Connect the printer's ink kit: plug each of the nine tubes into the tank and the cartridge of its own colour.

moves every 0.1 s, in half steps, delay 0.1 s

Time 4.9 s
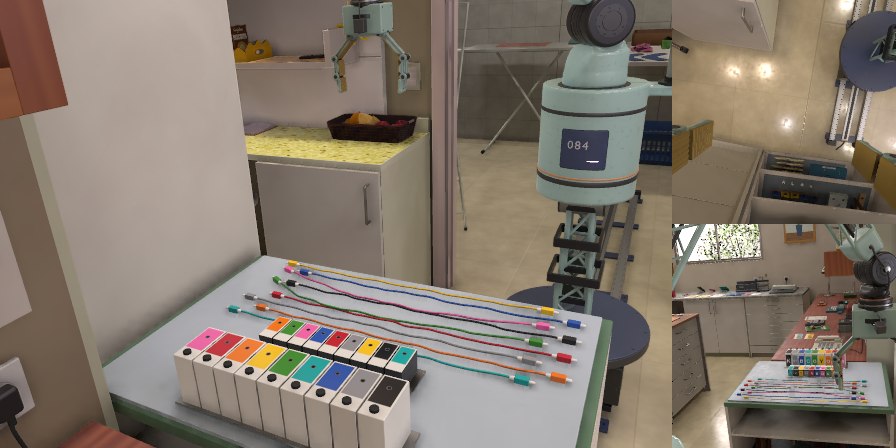C522 R524566665500600500588500452176e600391668

hold
B504500500
B514500500
B528500500
B542500500
B552500500
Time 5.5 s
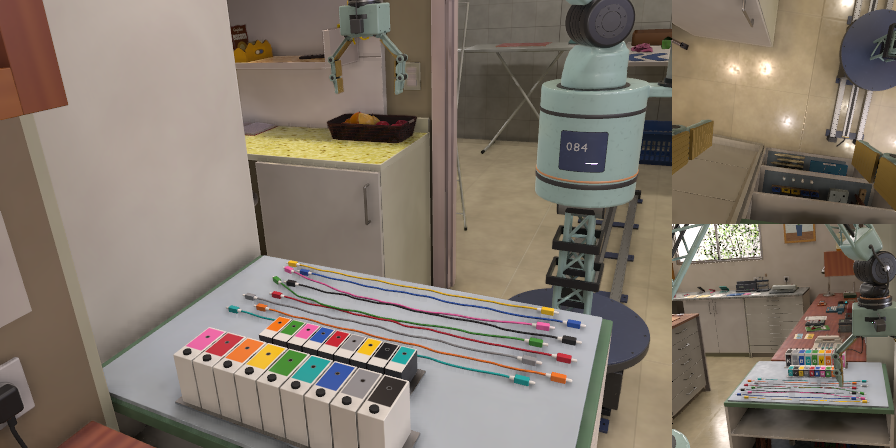C522 R521566659500600500588500452176e598391664

B557499499
B558499499
B554500499
B548500500
B538500500
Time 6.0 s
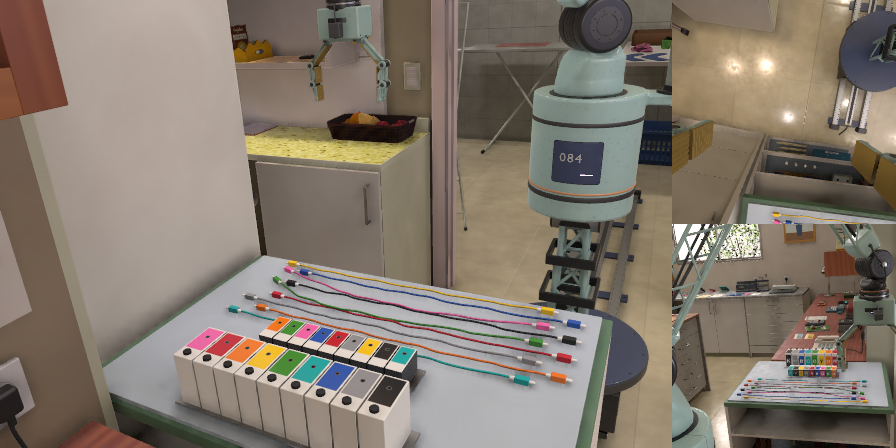C522 R507566634500600500588500452176e584391639

B524500500
B509500500
hold
hold
hold
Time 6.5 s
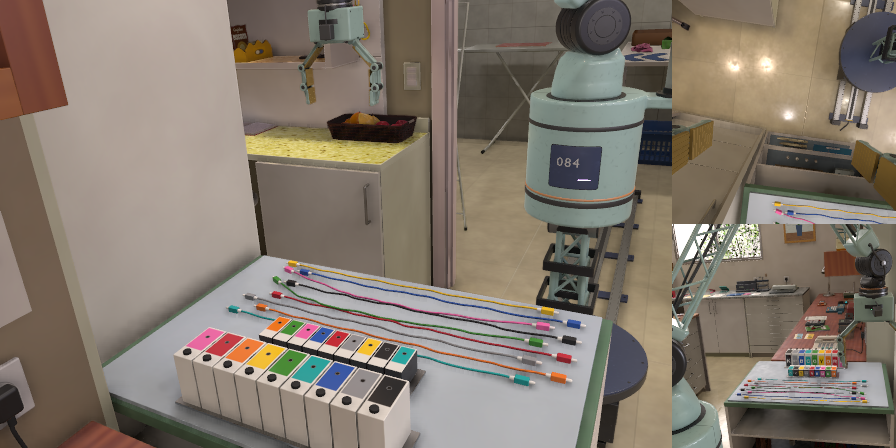C522 R502566626500600500588500452176e578392629

hold
hold
R500494484500500500460
R500488465500502500460
R503482445500508498460
R502478433501514496460
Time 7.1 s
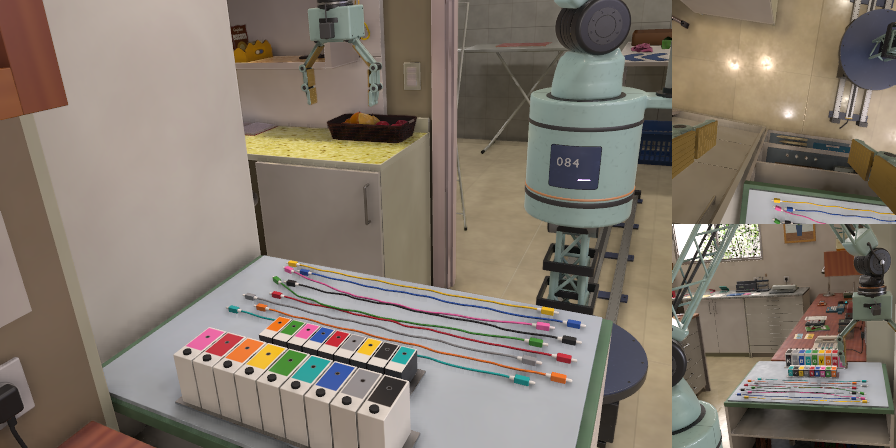C522 R503565623500600500587500451162e579391628

R503474420501524494460
R504470410502532492460
R504470408500534490460
R504470408500536490460
R502470408500536490460
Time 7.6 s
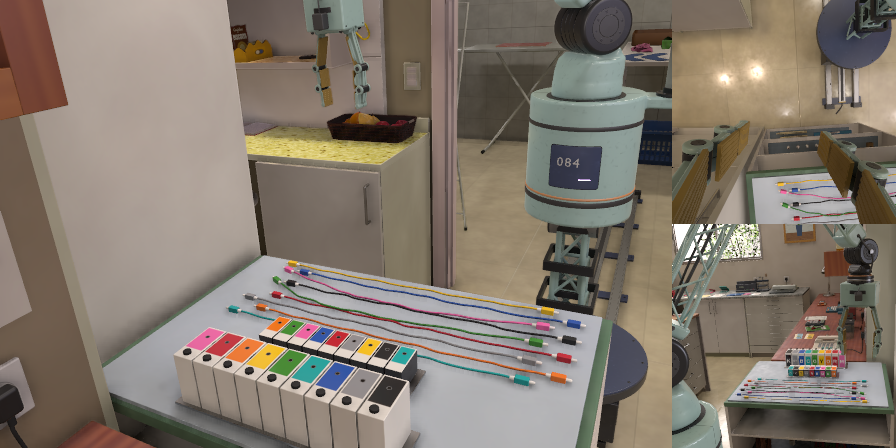C522 R504558602505600502574498433090e582390616

R504470408500536490460
R502470408499536489460
R504470408498536491500
R504470408498536491500
R504470408499536489500
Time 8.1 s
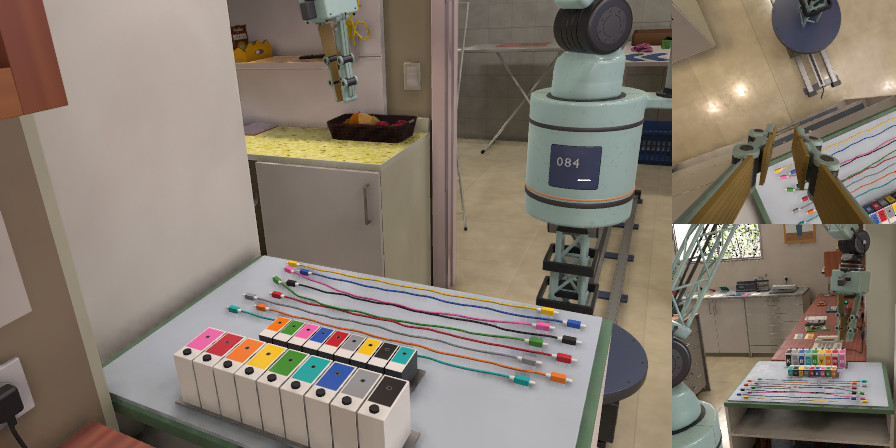C522 R504550581513599502550495414025e581392605

R502470410499536489500
R502470408499538489500
R504470408499538489500
R502470408498536491500
R502470408498536491500
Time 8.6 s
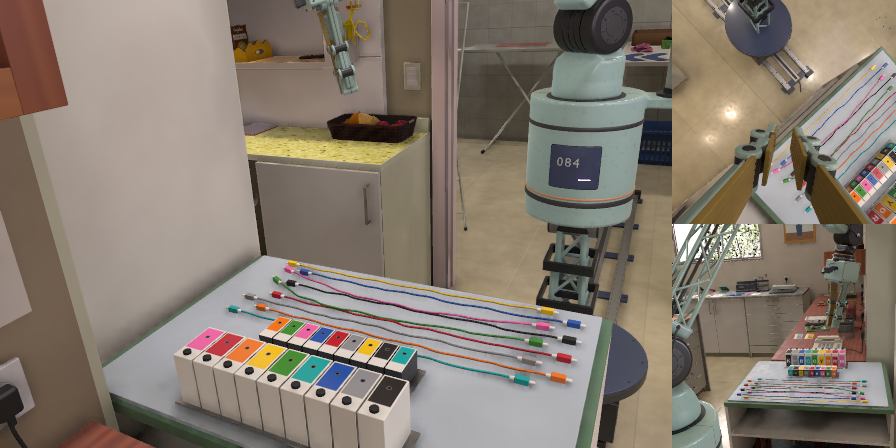C522 R506541554521598498515495401021e580396596

R504470408499538489500
R502470408499538489500
R502470410499536489500
R504470408498536491500
R502472410498536491500
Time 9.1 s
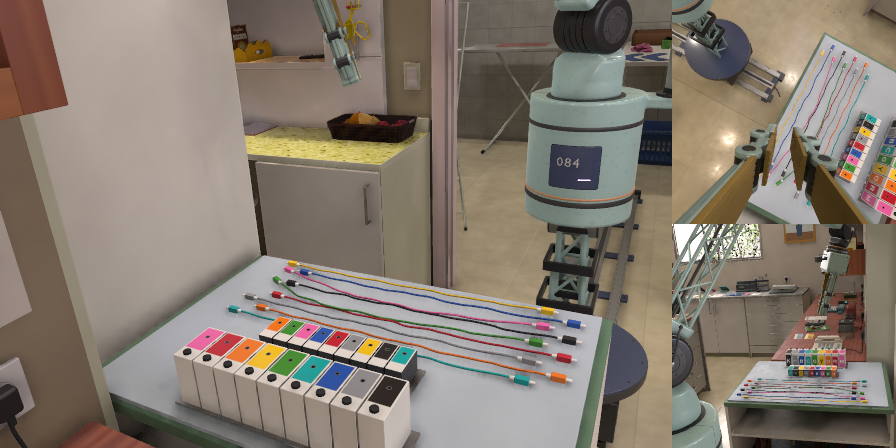C522 R507533530527596492482497402021e578400586

R503472412498534491500
R501474420498530493500
R501478430498522493500
R501480438497514495500
R499484452
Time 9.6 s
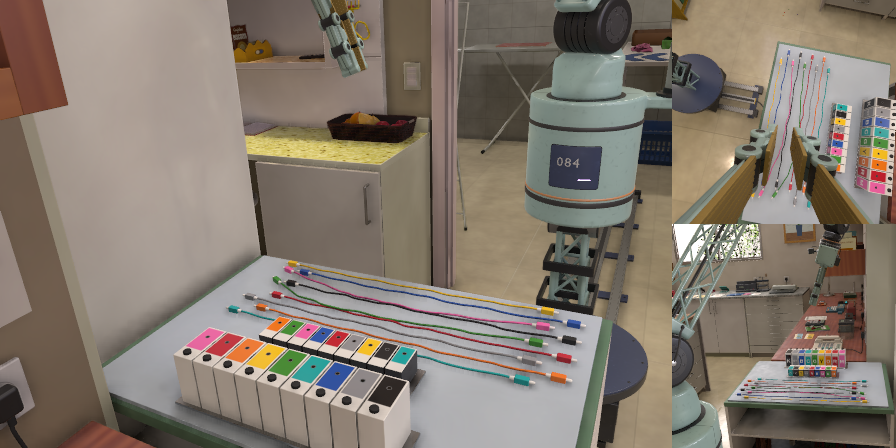C522 R508525508530594486455501410021e577404578

R502488466
R500494482
hold
R498500501498502500500
hold
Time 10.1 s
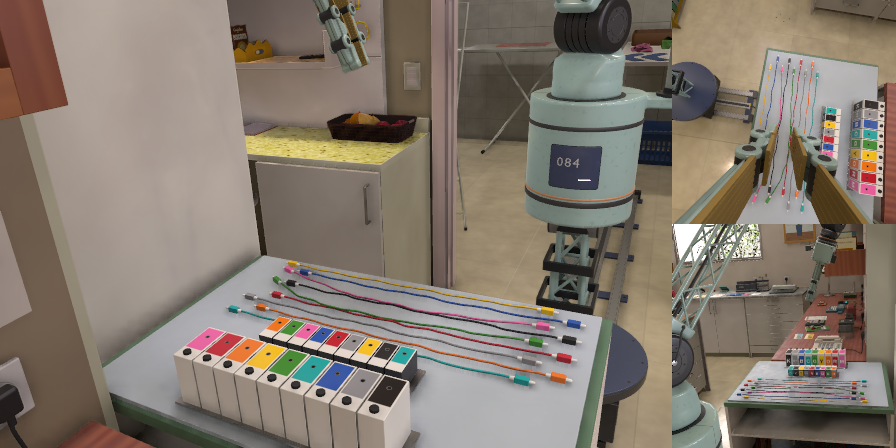C522 R508523500530594485453501412021e576406574

R500500500
hold
R500506500e502504500
R500516500e502516500
R500530500e502530500
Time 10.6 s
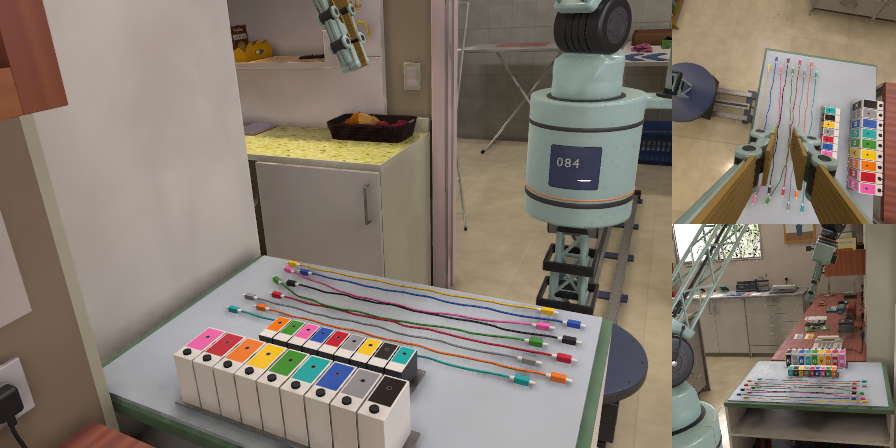C522 R508523501530594484453500412021e576406575

R500542500e500540500
R500550500e498544500
R500552500e498544500
R500546500e500542500
R500542500e502542500
